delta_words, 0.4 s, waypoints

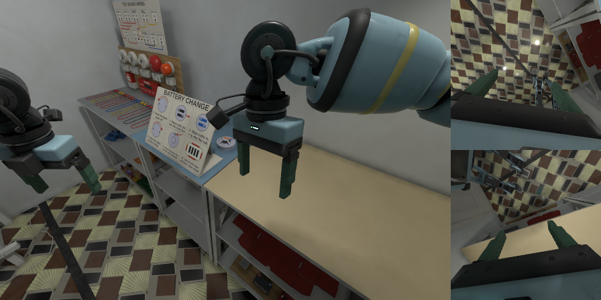R 71 251 239, 6 98 -21, -63 20 75, 87. L -345 306 267, 0 100 -1, 100 0 0, 110. Base. Camera 566, 0 61 79, 100 0 0

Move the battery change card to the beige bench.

R left 36 away 31 tipnear 4 cw 20 tipright 3 close 6 L right 0 B500500500
